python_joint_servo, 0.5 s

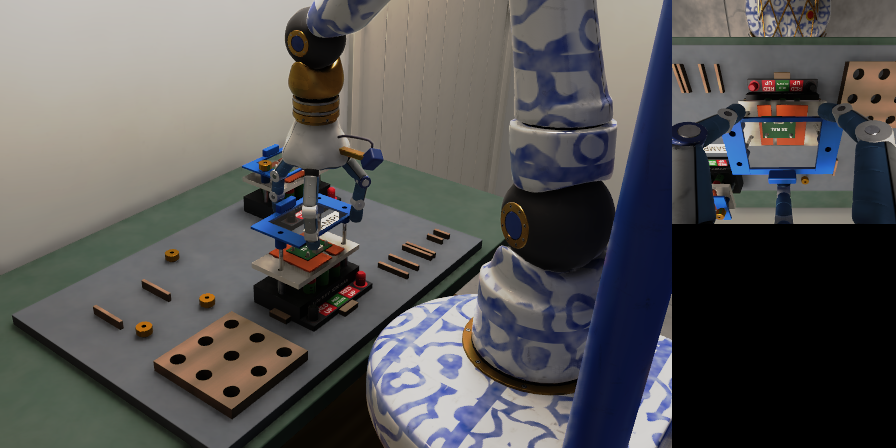R joints 30 9 28 127 -6 45 -57, 394 -22 147, -1 0 -100, 50 87 -1, 103, tips 0 -57 147, 47 23 147, -60 34 147. Torso joints 516. Base. Camera -161 666 630, 53 -70 -48, -79 -61 2
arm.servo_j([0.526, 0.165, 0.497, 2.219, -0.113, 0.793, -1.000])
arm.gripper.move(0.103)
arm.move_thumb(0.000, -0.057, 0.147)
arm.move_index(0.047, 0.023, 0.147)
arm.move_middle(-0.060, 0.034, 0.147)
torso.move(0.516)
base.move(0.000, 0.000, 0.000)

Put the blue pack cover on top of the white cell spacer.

arm.servo_j([0.516, 0.191, 0.491, 2.229, -0.133, 0.765, -0.981])
arm.gripper.move(0.088)
arm.move_thumb(0.000, -0.050, 0.147)
arm.move_index(0.035, 0.022, 0.147)
arm.move_middle(-0.043, 0.023, 0.149)
